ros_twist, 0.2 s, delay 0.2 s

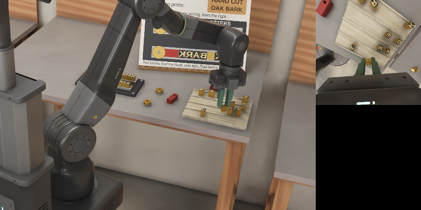R 527 -284 921, 0 0 -100, 73 -68 0, 17. Camera -920 -749 1800, 77 38 -52, 48 -88 7

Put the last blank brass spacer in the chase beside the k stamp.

twist: {linear: {x: -0.014, y: 0.255, z: 0.019}, angular: {x: -0.02, y: 0.00, z: 0.60}}
gripper: {position: 0.011}
